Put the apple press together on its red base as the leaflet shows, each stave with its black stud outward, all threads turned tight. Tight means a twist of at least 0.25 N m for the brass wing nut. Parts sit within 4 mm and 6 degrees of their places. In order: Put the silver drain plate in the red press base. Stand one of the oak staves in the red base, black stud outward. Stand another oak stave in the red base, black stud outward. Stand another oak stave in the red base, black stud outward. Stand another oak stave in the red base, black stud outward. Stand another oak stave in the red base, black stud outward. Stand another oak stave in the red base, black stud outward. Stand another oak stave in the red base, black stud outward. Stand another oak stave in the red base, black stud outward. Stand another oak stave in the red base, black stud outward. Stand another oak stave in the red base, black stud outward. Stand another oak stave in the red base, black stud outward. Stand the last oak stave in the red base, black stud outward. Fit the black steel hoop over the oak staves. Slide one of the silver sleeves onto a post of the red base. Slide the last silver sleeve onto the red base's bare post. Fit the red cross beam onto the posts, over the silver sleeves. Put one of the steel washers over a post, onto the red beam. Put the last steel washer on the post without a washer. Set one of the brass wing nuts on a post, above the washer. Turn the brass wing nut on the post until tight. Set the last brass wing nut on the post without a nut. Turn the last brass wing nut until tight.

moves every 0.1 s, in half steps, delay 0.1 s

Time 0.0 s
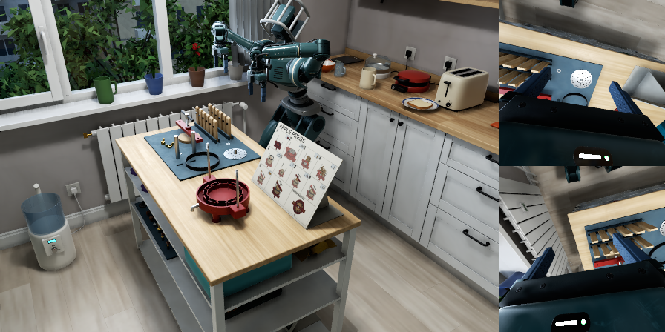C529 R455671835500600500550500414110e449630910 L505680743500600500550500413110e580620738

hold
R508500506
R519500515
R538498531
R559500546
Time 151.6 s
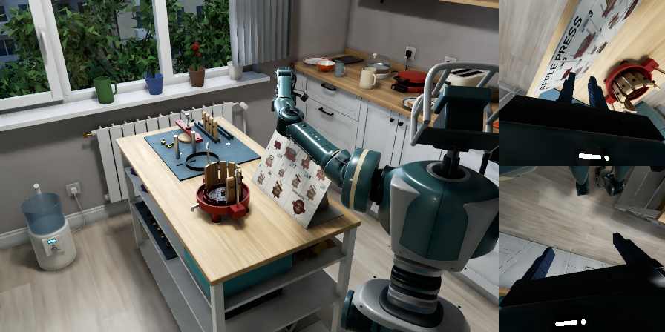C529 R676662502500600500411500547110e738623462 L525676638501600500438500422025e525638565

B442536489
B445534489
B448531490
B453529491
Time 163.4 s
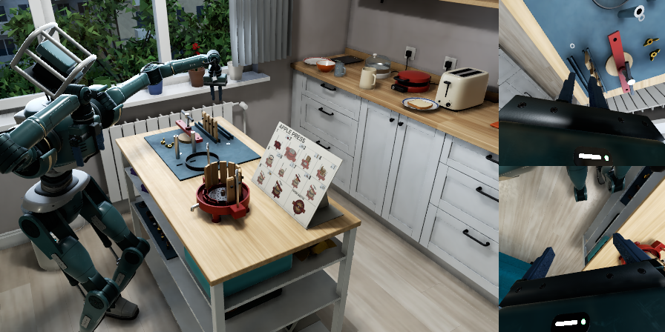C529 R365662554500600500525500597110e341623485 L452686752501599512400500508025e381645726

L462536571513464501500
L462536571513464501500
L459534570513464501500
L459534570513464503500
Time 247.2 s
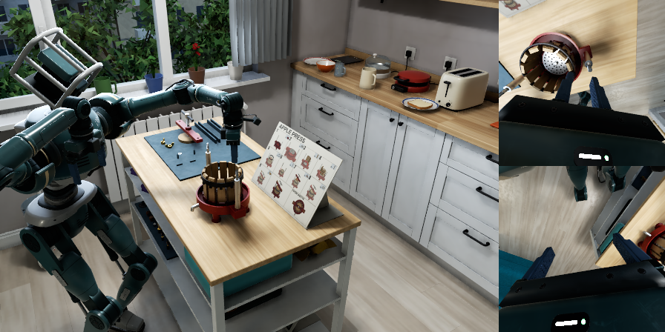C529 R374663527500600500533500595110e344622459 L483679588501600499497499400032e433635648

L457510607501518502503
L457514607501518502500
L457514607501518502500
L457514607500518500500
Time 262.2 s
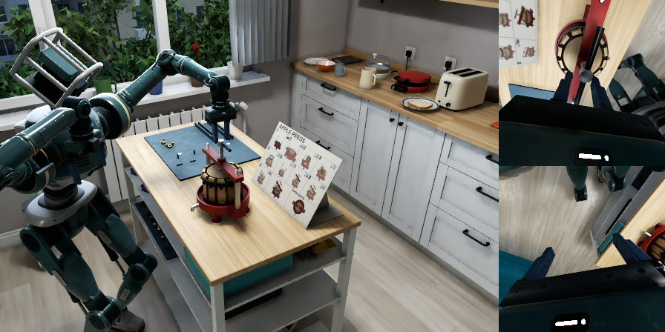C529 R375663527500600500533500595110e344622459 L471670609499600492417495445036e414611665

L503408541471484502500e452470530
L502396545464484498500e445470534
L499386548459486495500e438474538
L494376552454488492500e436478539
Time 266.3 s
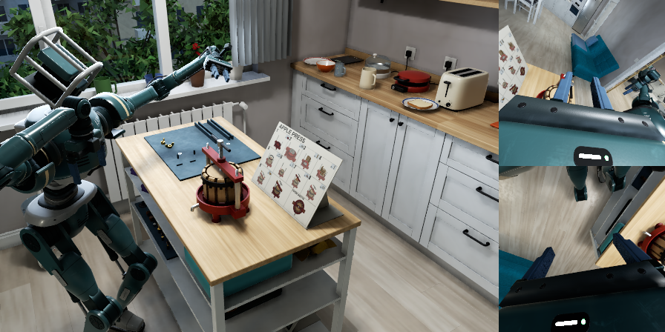C529 R375663527500600500533500594110e344622459 L473634649521527406416456469036e396656701

L528640413554510545500e573504457
Re502504499 L519628420557508540500e568494452
Re501506498 L513610434557504532500e558486455
L509592450558502523500e553480452
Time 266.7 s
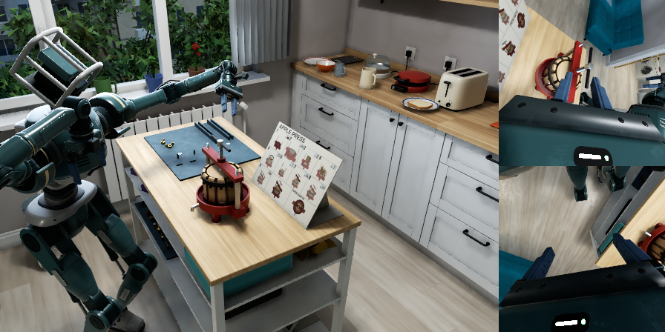C529 R375663527500600500533500594110e344622459 L478662632502565424428448454036e411655691

L506578463559500517500e547476454
L508564475558496513500e540476456
L508550485554494508500e538470456
L509534495553492504500e532468458
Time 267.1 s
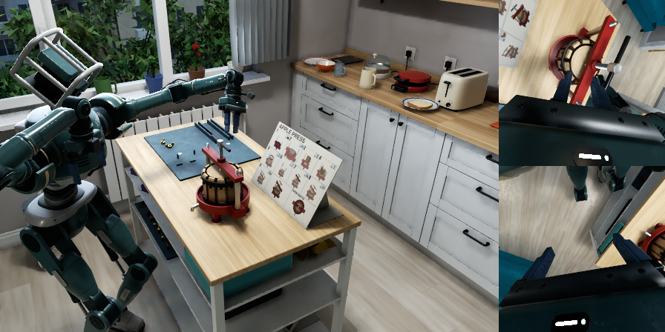C529 R375662527500600500533500595110e344622459 L480676626494590457435464433036e420650682

L511522501548492499500e521468465
L512514505543492496500e518472468
L511506509536494494500e513474473
L509502510529494494500e511478478
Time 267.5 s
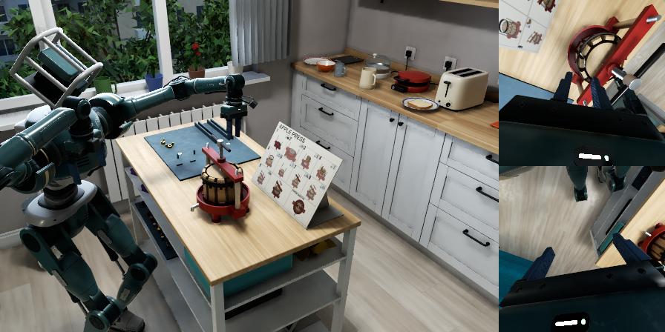C529 R375663527500600500533500594110e344622459 L482679627497599487438488422036e424644675

L507498509524494495500e506482484
L505498505515496496500e505486488
L503498503508498498500
hold
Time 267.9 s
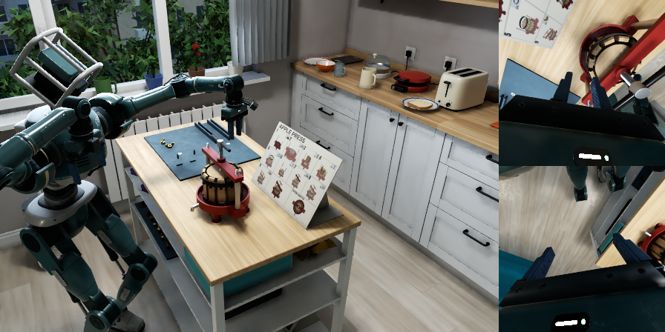C529 R374662527500600500533500595110e344622459 L483679628500600500441500420036e425641672

L500500500
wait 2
L500488500
L500474500
L500454500
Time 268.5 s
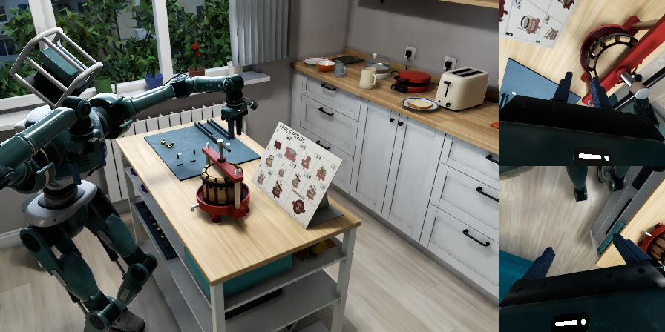C529 R375662527500600500533500595110e344622459 L483677628500600500441500419036e425640672

L500446500
L500452500
L500470500
L500486500
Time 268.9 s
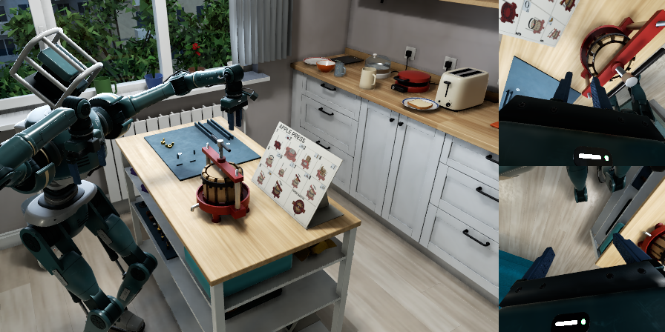C529 R374663527500600500533500595110e344622459 L483667628500600499441500419036e425636669

L500496500
hold
hold
B497502498
B489507492
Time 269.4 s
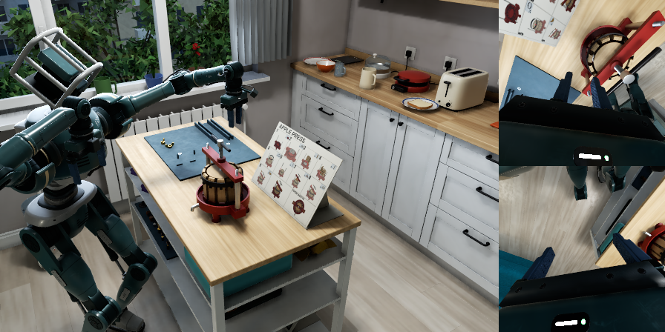C529 R374663527500600500533500594110e344622459 L483666628500600499441500420036e425636669

B478515482
B467522473
B458528466
B453533462
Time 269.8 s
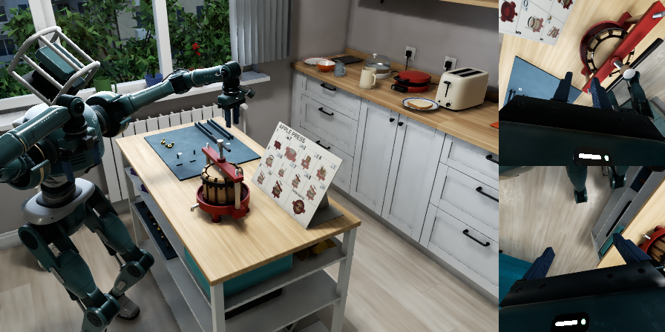C529 R364663534500600500538500592110e326622471 L478666629500600500436500423036e422636674

B450536459
B450536458
B452533460
B457529465
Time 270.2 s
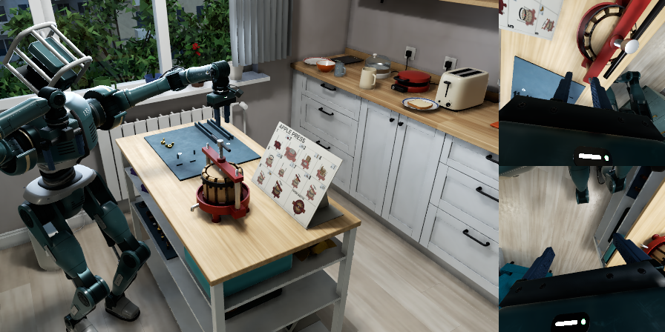C529 R343662552500600500549500587110e298622494 L468666632500600500427500431036e418636684

B465524471
B475517479
B487509489
hold
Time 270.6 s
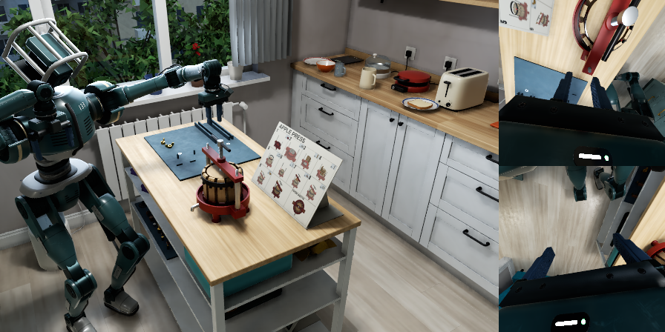C529 R331662565500600500556500583110e284622507 L462666635500600499422500437036e417636689

hold
hold
hold
hold
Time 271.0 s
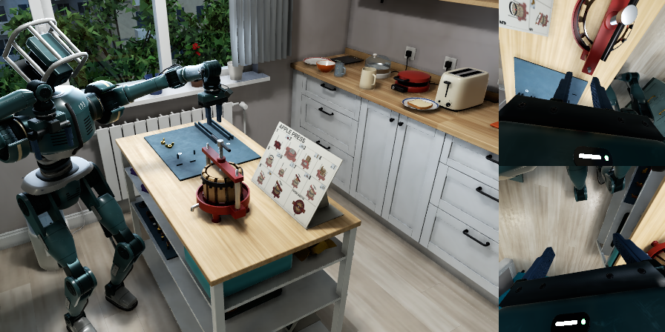C529 R331663564500600500556500583110e285622507 L462666635500600500422500437036e417636689

hold
hold
L500508515
L501520533
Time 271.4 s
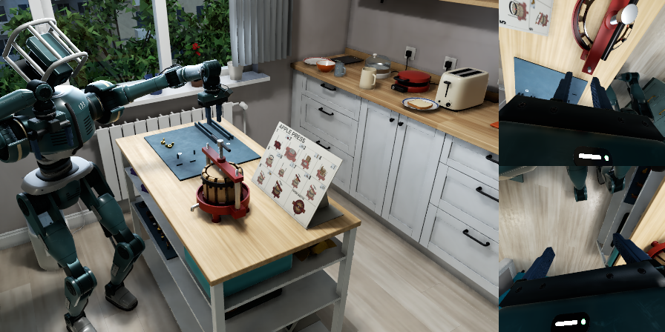C529 R331663564500600500556500583110e285622507 L462667636500600500422500437036e417636690

L504536559500502500500
L504548580500504500500
L503554593500504500500
L504554595
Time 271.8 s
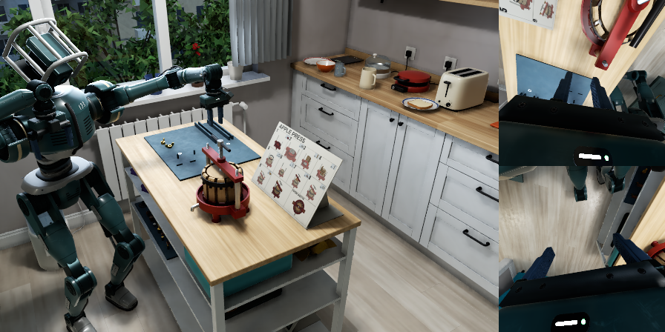C529 R331662564500600500556500583110e285622507 L463676651500600499421500439036e413643703

L505554594500504500500
L505554592
L505556592501504502500
L505556592
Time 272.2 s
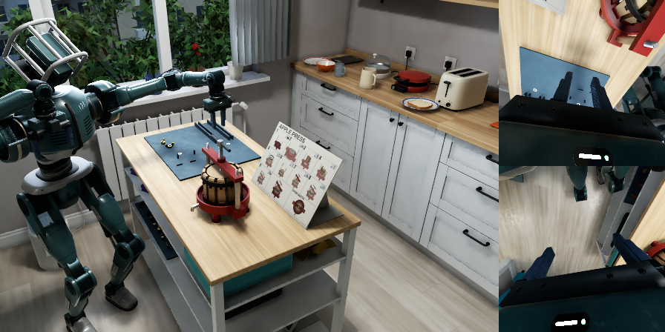C529 R331662564500600500556500583110e285622507 L464688671500600499419500441036e406649716

L505556592502502499500
L504554595502504499500
L503554593
L505554592500502500500
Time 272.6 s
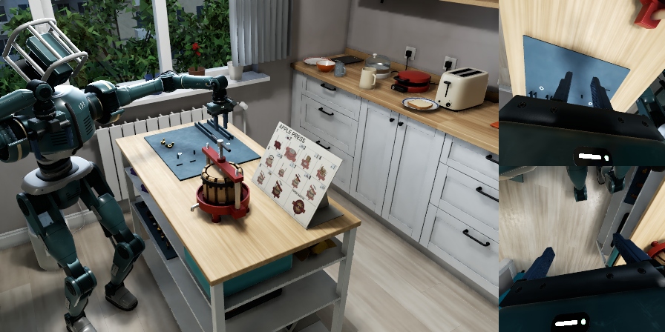C529 R331662564500600500556500583110e285622507 L464700691500600500418500443036e399654726

L505556592500502500500
L505556592500504500500
L505556594
L505554592499504498500
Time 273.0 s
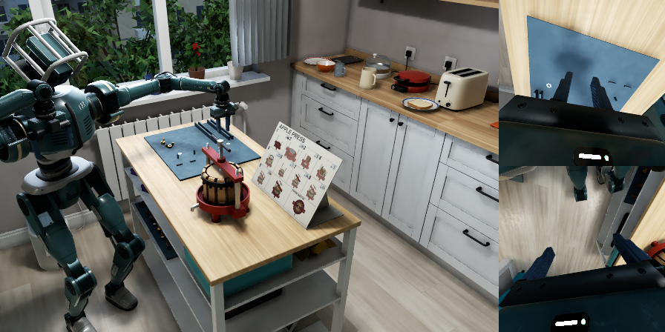C529 R331662564500600500556500583110e285622507 L465712711500600500417500445036e393656731

L505554592
L504556595502504499500
L505556592
L504556590500502500500
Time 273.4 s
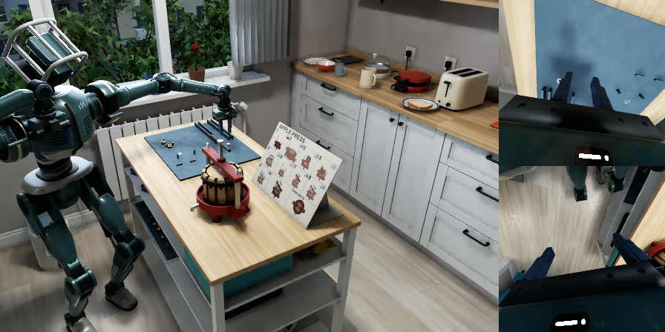C529 R331662564500600500556500583110e285622507 L466723731500600500415500447036e392657732

L504560590500504500500
L505564584
L504566565
L502562543e536518465
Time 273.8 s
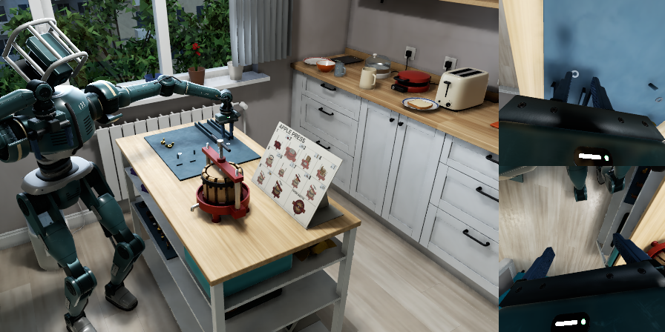C529 R331662564500600500556500583110e285622507 L466736748500600500414500448036e398660726

L500548521e527518472
L502530508
L498518501
hold
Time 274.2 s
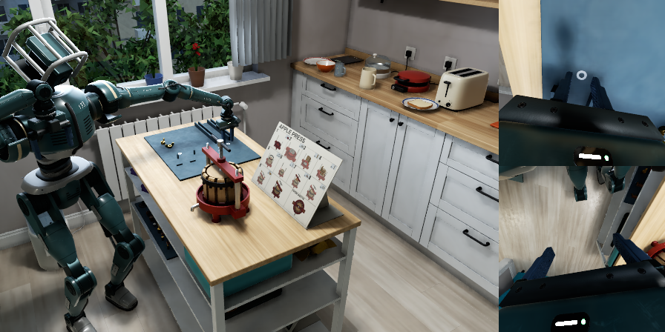C529 R331662564500600500556500583110e285622507 L467744751501600501414501449036e402663722

hold
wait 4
L501498498
hold
hold
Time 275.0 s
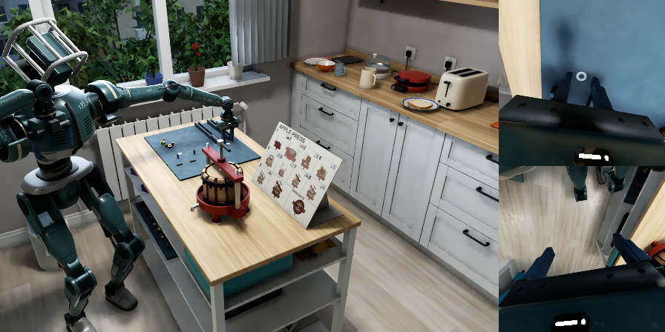C529 R331662564500600500556500583110e285622507 L467744751501600501414501449036e402663722

hold
L501508502
L501516502498500501500
L500518500
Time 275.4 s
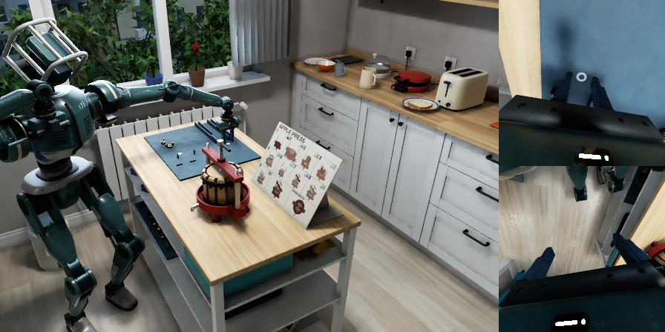C529 R331662564500600500556500583110e285622507 L467745751501600500414501449036e403664721

L500514500
hold
hold
hold
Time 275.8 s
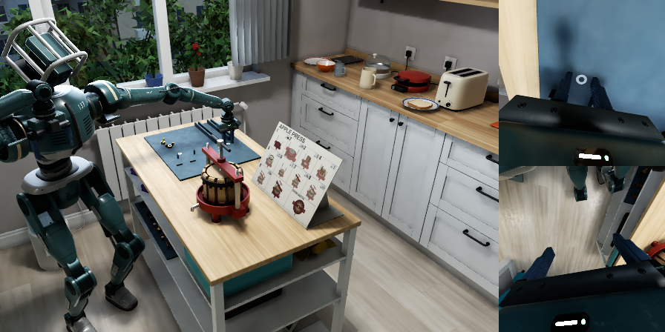C529 R331663564500600500556500583110e285622507 L467746751501600500414501449035e403666720

L498506501501500502465
hold
hold
hold
hold
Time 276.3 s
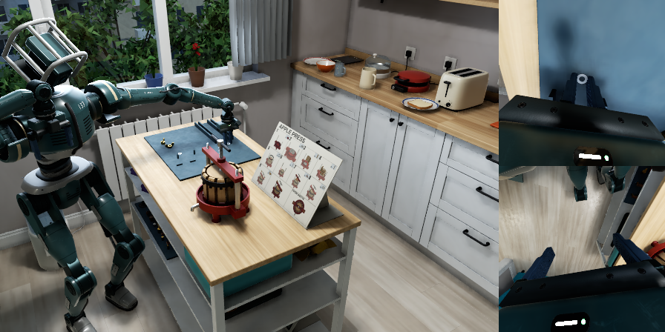C529 R331663564500600500556500583110e285622507 L467746751500600501414501449018e404666720

hold
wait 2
L500492500
L500478500
L500456500
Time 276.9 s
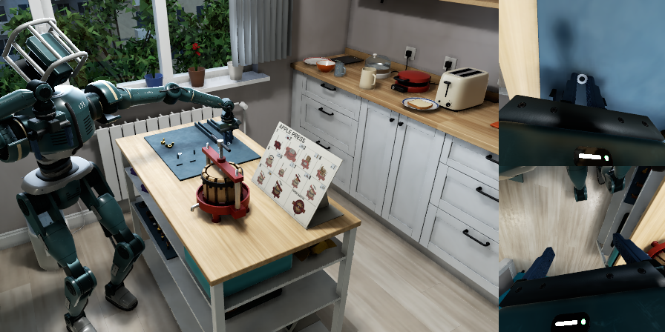C529 R331663565500600500556500583110e285622507 L467744751500600500414500449018e403664721

L500442500
L500450500
L500468500500500500500
L502486499
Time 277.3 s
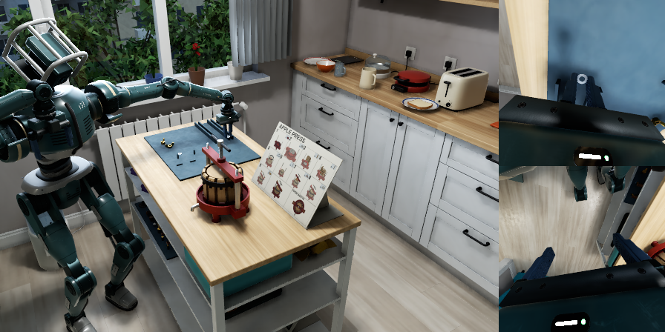C529 R331662564500600500556500583110e285622507 L467735751500600500414500449018e399660725

hold
L500500500
hold
hold
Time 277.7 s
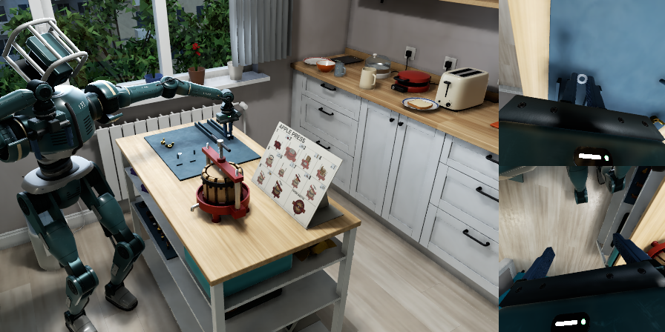C529 R331662564500600500556500583110e285622507 L467734751500600500414500448018e399659725

B501499501
B503497504
B508493510
B513489517
B519484524
